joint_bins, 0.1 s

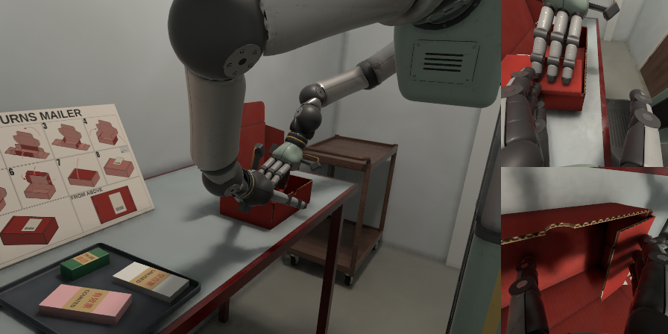R joints 57 41 -92 114 -40 -26 49, 415 -5 58, 17 51 -84, -8 86 50, 126, tips 0 -79 144, 23 78 145, 0 75 146, -23 75 147. L joints 59 64 -110 110 -9 25 126, 359 97 92, -1 -90 -43, -100 1 -1, 126, tips 0 76 145, 23 -74 147, 0 -70 148, -23 -71 150. Torso joints 818. Base. Camera -17 865 407, 48 -83 -28, -86 -51 6

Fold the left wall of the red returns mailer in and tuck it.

128 128 128 128 128 128 128 255 128 129 128 128 127 128 128 128 128 128 128 128 123 127 129 124 134 136 127 255 128 128 128 128 128 128 128 126 127 128 128 128 128 128 128 128
